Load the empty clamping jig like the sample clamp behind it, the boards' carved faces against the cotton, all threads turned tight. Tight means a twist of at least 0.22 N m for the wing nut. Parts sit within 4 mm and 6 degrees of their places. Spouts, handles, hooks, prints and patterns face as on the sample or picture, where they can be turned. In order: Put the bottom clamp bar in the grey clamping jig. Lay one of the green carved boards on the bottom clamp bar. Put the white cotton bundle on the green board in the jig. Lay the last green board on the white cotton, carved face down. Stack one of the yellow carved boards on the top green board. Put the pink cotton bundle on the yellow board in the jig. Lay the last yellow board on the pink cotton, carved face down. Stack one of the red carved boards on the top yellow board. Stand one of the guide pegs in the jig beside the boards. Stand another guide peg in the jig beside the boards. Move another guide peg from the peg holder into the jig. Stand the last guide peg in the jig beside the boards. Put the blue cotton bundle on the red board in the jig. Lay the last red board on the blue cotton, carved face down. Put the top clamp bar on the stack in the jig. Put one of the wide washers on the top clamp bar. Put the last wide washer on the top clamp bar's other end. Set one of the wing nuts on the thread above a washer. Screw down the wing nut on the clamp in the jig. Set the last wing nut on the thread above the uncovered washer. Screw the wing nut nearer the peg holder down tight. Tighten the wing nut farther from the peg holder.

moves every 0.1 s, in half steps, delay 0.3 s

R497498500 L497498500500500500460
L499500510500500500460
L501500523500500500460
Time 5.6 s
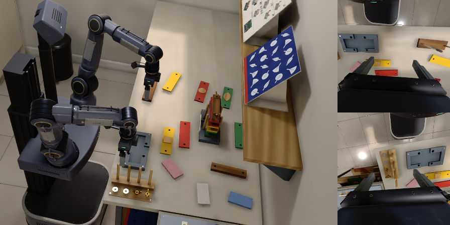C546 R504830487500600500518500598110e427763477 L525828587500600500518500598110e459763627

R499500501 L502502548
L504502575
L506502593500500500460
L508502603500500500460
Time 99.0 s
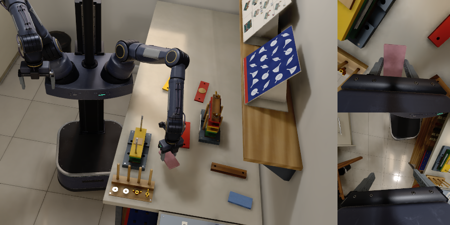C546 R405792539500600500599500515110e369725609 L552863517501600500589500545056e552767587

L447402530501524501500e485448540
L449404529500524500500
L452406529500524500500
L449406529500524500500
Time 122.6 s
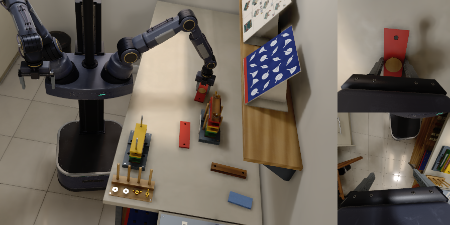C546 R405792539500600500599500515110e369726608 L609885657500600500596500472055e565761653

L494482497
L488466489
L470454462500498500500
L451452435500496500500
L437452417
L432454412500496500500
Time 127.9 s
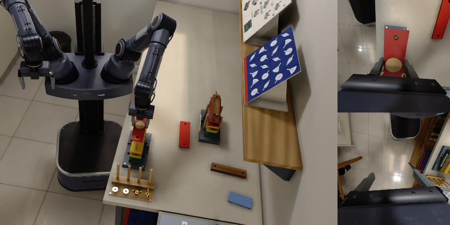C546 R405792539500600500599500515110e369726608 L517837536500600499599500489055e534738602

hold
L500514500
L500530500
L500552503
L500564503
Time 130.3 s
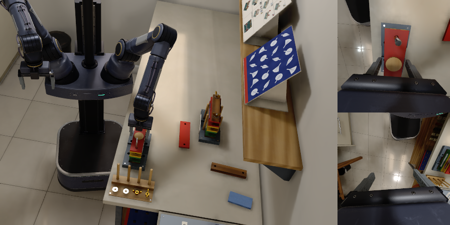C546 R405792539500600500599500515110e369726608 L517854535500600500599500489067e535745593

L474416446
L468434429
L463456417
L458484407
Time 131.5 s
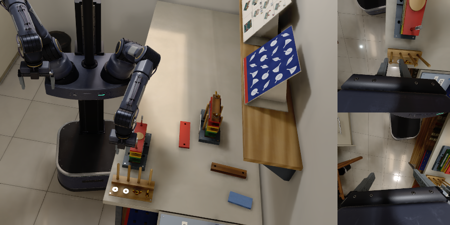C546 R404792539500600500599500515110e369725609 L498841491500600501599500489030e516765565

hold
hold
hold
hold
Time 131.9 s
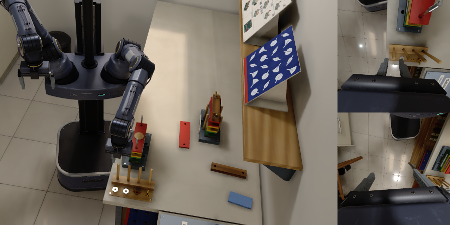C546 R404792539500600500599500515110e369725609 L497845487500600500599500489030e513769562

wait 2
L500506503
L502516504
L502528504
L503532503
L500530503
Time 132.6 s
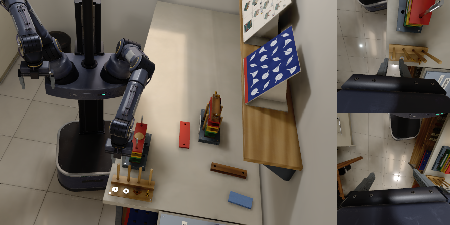C546 R404792539500600500599500515110e369725609 L497847487500600500599500489030e514770562

L500522503
L500510503
hold
L500498503
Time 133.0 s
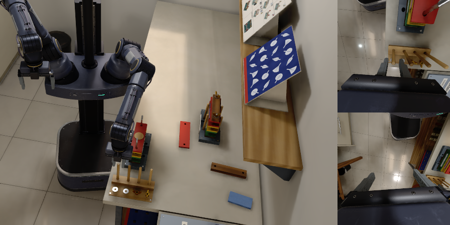C546 R404792539500600500599500515110e369725609 L497853487500600500599500489030e514772561

L500498503500500500470
hold
hold
hold
hold
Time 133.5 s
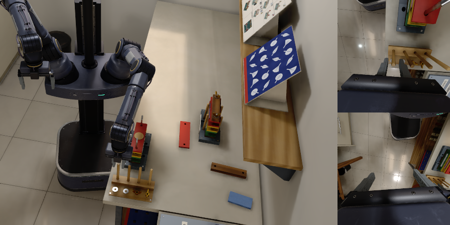C546 R404792539500600500599500515110e369725609 L497854488500600500599500489029e514772561

hold
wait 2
L499482501
L500462503
L500442506
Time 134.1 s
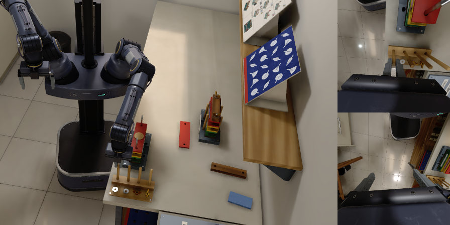C546 R404792539500600500599500515110e369725609 L497854488500600500599500489011e514772561

L501432517
L502430542e523448535
L504434569
L510434586
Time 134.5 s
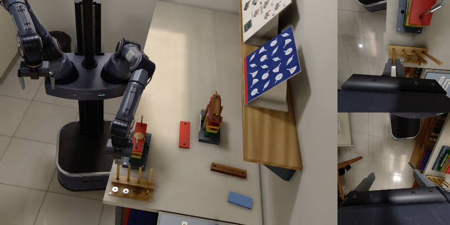C546 R404792539500600500599500515110e369725609 L497844489500600500599500489011e514767563

L513432591
L521432595
L529436595
L540448595
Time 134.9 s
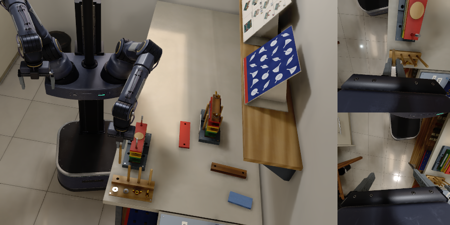C546 R404792539500600500599500515110e369725609 L498830504500600499599500489011e521751577

L553462593
L566480591
L577492588
L584498580
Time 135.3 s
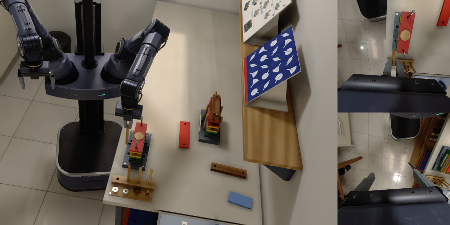C546 R404792539500600500599500515110e369725608 L506819523500600499599500489011e528739596

L583504569
L564528548
L538558530
L517588513
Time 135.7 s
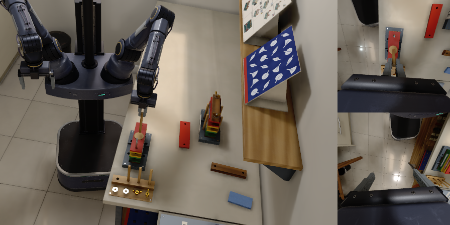C546 R405792539500600500599500515110e369725608 L523819539500600500599500489011e532733613

L506602505
L500596503e522530455
L499574501
L499546501
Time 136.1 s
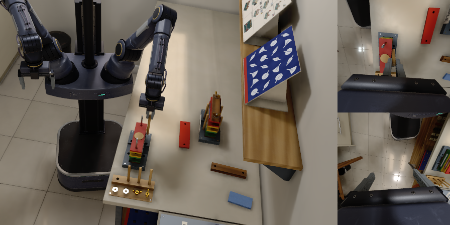C546 R405792539500600500599500515110e369725608 L528835543500600501599500489011e535735610

L499526501
L499510501
hold
hold
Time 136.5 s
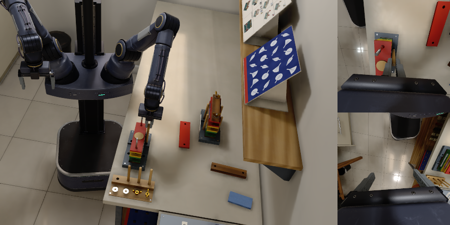C546 R405792539500600500599500515110e369725608 L528846543500600500599500489011e537739604

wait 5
L499500501
L499506501
L499510501
L500510503
L500510503
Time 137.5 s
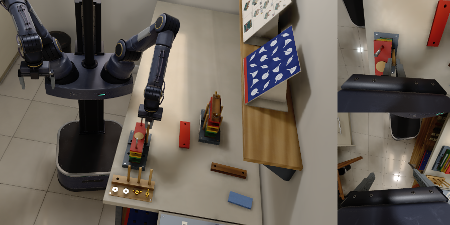C546 R405792539500600500599500515110e369725608 L528847543500600500599500489011e537740604

L500508503
hold
hold
L499506501
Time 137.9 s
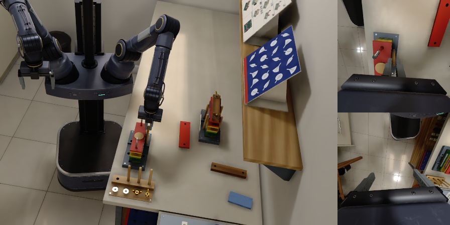C546 R405792539500600500599500515110e369725608 L528849543500600500599500489011e538740603

L499514501
L499520501
L499522501
L499522501
L499520501
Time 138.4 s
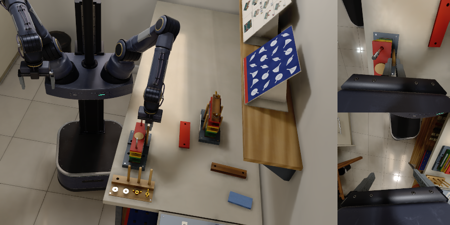C546 R405792539500600500599500515110e369725608 L528851543500600500599500489011e538741601

L500514503
L500510503
hold
hold
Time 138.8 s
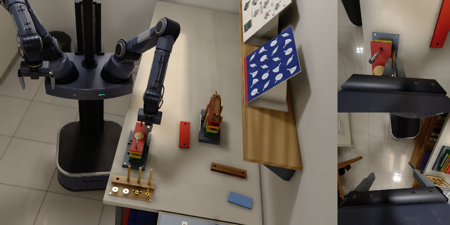C546 R404792539500600500599500515110e369725608 L528854543500600500599500489011e538742600

L501500501
hold
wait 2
L500498503500500500500
hold
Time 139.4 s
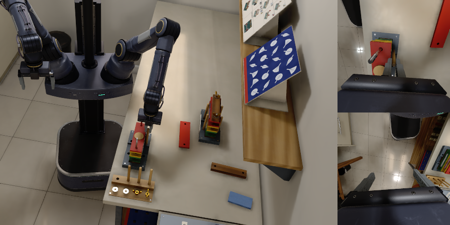C546 R405792539500600500599500515110e369725608 L528854543500600501599500489011e538742600

hold
L499498501
hold
L499498501500500500513
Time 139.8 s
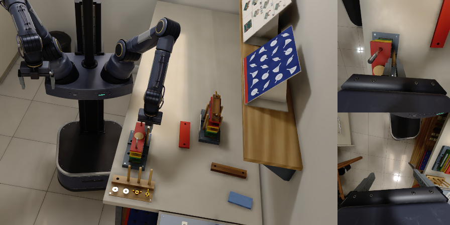C546 R405792539500600500599500515110e369725608 L528854543499600500599501489011e538742600

hold
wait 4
L500494503
L500486503500500497500
L497466503
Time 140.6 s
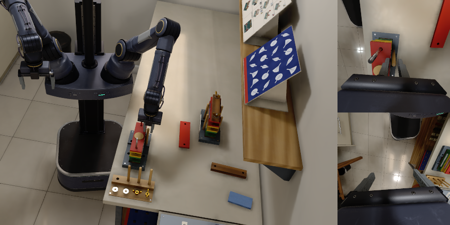C546 R405792539500600500599500515110e369725608 L528854543499600500599501489024e538742600

L496442502
L494434486500500500506
L487444464
L479454440
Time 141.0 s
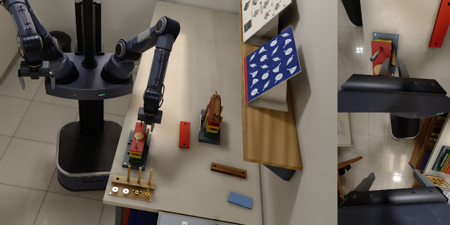C546 R405792539500600500599500515110e369725608 L528849543501600500599499489024e537739604

L473452420
L470456412
L468468405
L467486404
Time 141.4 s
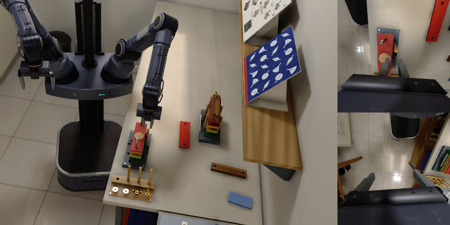C546 R405792539500600500599500515110e369725608 L525837534500600501599500489030e534740599

L465502399497500500500
L466516401
L468530402
L470538409
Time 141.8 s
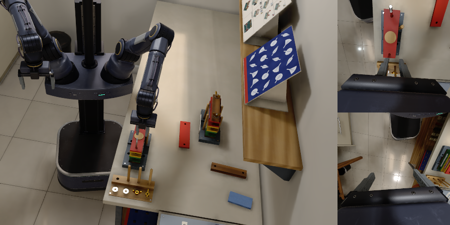C546 R405792539500600500599500515110e369725608 L518832514500600501599500489030e529748584

L471542413
L478538433
L487536461
L497524486
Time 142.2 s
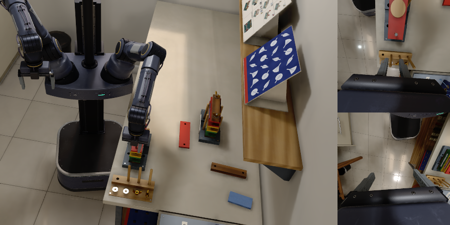C546 R405792539500600500599500515110e369725609 L512839494500600501599500489030e521764567

hold
hold
L501498501
hold
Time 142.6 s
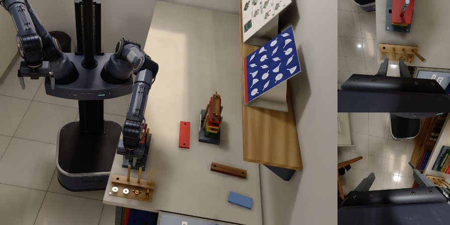C546 R404792539500600500599500515110e369725609 L509845486500600500599500488030e517771563

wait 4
L500506503
L500516503
L499526504
L499532504
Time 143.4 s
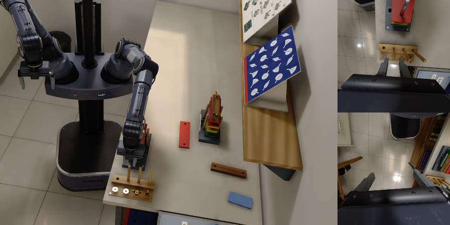C546 R404792539500600500599500515110e369725609 L509846486500600500599500489030e518771563

L500530503
L500524503
L500510503
hold
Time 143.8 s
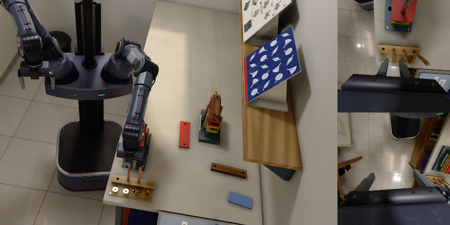C546 R404792539500600500599500515110e369725609 L509852486500600500599500489030e518773562

hold
L500498503500500500470
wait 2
L499498501
hold
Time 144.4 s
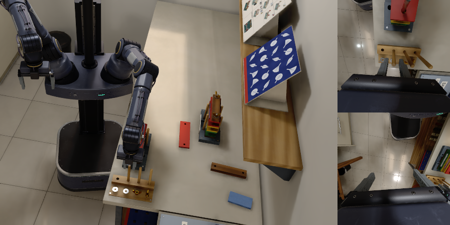C546 R404792539500600500599500515110e369725609 L509854486500600500599500489030e518773561

hold
hold
hold
L500482503
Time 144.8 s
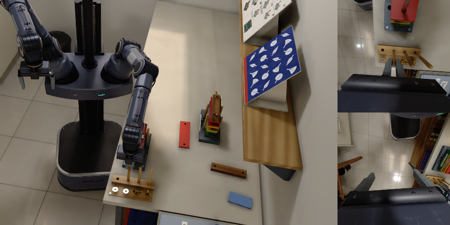C546 R404792539500600500599500515110e369725609 L509854486500600500599500489011e518773561

L500464503e504494504
L503432503
L507412507
L512392508
L517392511
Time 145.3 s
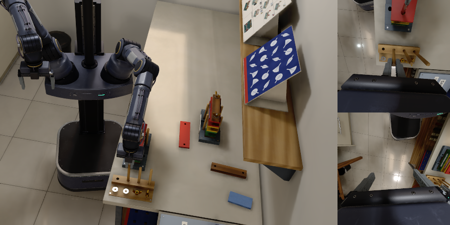C546 R404792539500600500599500515110e369726609 L509847486501600500599499489011e519771563

L520394511
L522402515
L529428522
L542454531
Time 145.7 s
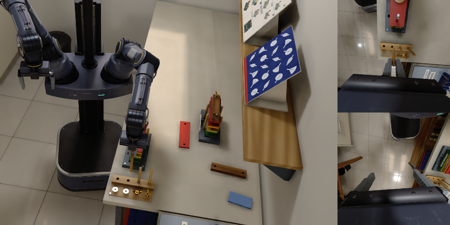C546 R404792539500600500599500515110e369725609 L512825488500600500599500489011e518764566

L557484553
L561502576
L550512596
L528514602
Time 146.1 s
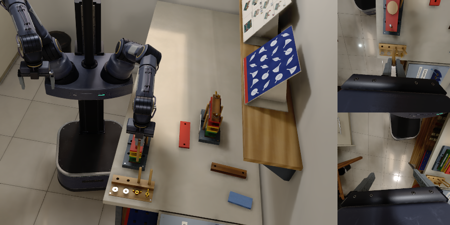C546 R404792539500600500599500515110e369725609 L520815494501600500599499489011e522757572

L505514603
L491520598e523456576
L487544570
L490570537
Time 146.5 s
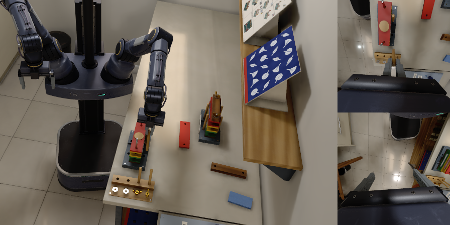C546 R405792539500600500599500515110e369725609 L528818513501600499599499489011e531744591

L495592514
L499600504
L500584503
L500566503
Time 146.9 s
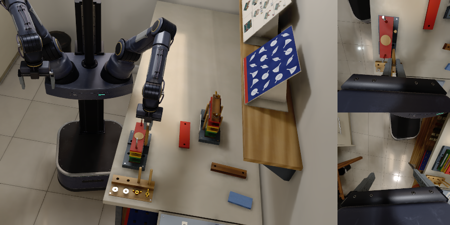C546 R405792539500600500599500515110e369725608 L526831523501600500599500489011e534742595

L499540501
L499522501
L499508501
hold
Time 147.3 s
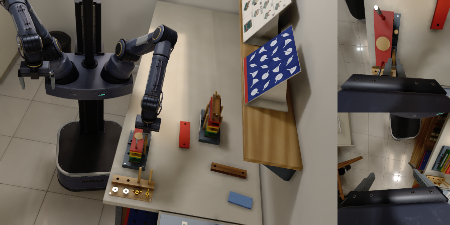C546 R405792539500600500599500515110e369725608 L526845523500600500599500489011e536747590

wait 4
L500502503
L500506503
L500510503
L499510501
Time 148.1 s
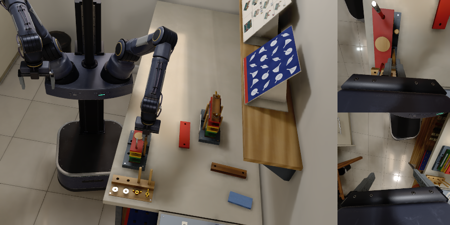C546 R405792539500600500599500515110e369725608 L526847523500600500599500489011e536748590

L499510501
L499508501
hold
L500500503
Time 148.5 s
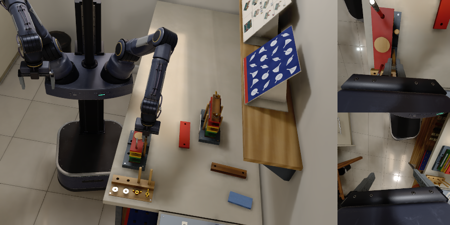C546 R405792539500600500599500515110e369725608 L526849523500600500599500489011e536748589

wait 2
L500504503
L499510501
L499518501
L499522501
L500524503
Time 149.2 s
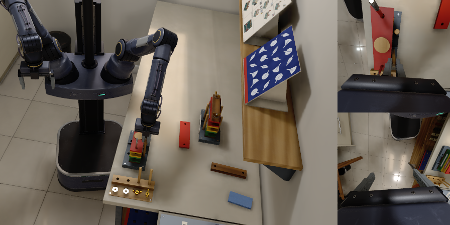C546 R405792539500600500599500515110e369725608 L526850523500600500599500489011e536749588

L500524503
L500518503
hold
hold
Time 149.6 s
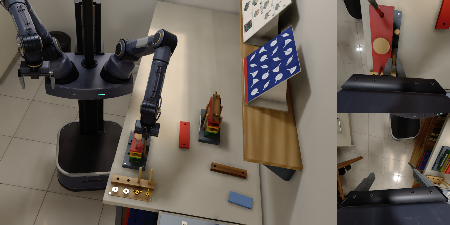C546 R404792539500600500599500515110e369725608 L526853523501600500599499489011e536750587

L500498500
hold
hold
L500500503
hold
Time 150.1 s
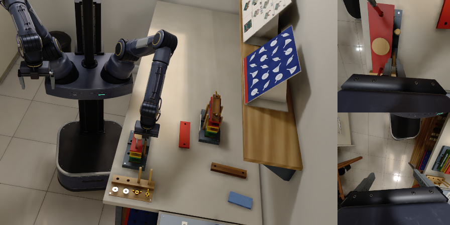C546 R405792539500600500599500515110e369725608 L526854523500600500599500489011e536750587

L500500503499500499513
hold
L499500501500500500500
hold
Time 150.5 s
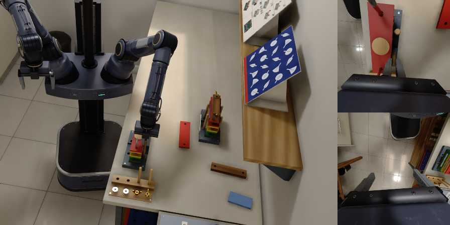C546 R405792539500600500599500515110e369725608 L526854523500600500599500489011e536750587

hold
hold
L500492503
L500480503
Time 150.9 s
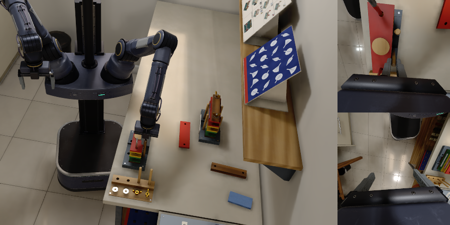C546 R405792539500600500599500515110e369725608 L525854523500600500599500489024e536750587

L500460500
L500432500
L508426488500500500506
L521450468
